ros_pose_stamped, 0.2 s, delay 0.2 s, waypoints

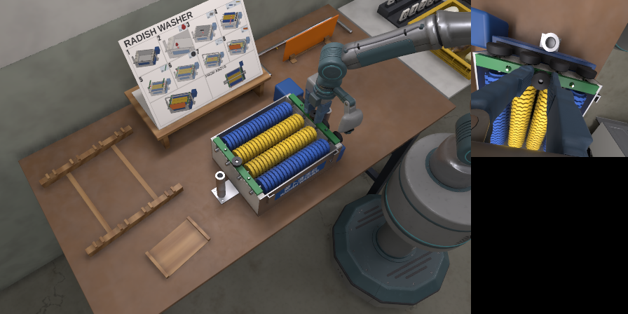R 330 357 150, 1 -1 -100, -99 -13 -1, 29. Base. Camera -240 927 1172, 46 -23 -86, -44 -90 0
pose: {position: {x: 0.3302, y: 0.3573, z: 0.1499}, orientation: {x: 0.752, y: -0.659, z: 0.009, w: 0.002}}
gripper: {position: 0.0290}
base: {forward: 0.0000, left: 0.0000, turn_left: 0.000}

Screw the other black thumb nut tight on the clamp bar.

pose: {position: {x: 0.3326, y: 0.3648, z: 0.1500}, orientation: {x: 0.558, y: -0.830, z: 0.004, w: 0.002}}
gripper: {position: 0.0270}
base: {forward: 0.0002, left: -0.0006, turn_left: 0.000}
